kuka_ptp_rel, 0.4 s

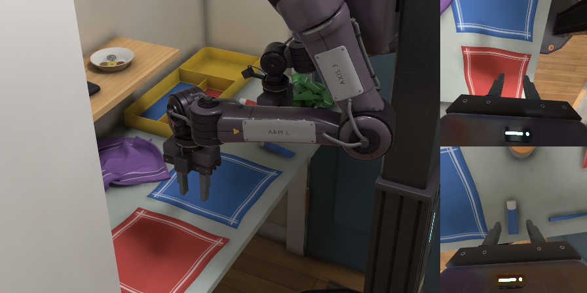R joints -28 6 -10 105 -2 -77 19, 286 -181 61, 0 0 -100, -8 -100 0, 55. L joints -30 -6 12 119 -41 -89 -63, 284 231 143, 0 0 -100, -100 0 0, 40. Torso joints 886. Base. Camera -323 1167 995, 42 -72 -55, -88 -48 -3

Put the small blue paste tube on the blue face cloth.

R: PTP_REL {A1 2.76, A2 -0.71, A3 -0.34, A4 -8.39, A5 0.39, A6 5.68, A7 0.19}
L: PTP_REL {A1 -0.06, A2 0.01, A3 -0.01, A4 0.05, A5 -0.01, A6 0.03, A7 0.02}
